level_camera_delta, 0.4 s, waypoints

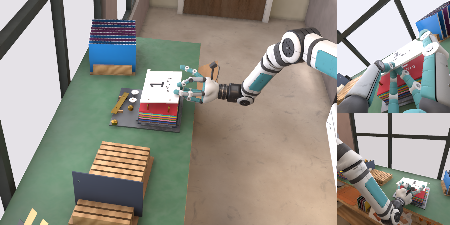R 98 951 1394, -99 -1 11, 0 100 7, 2, tips 0 -8 146, 89 -29 145, 6 7 146, -6 7 146, -54 -17 153. Base. Camera 1076, 4 61 79, 100 -6 0

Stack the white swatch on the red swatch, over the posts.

R498516500507498508507t500521484i501500500m489484488r512482484l501500500 B500500500
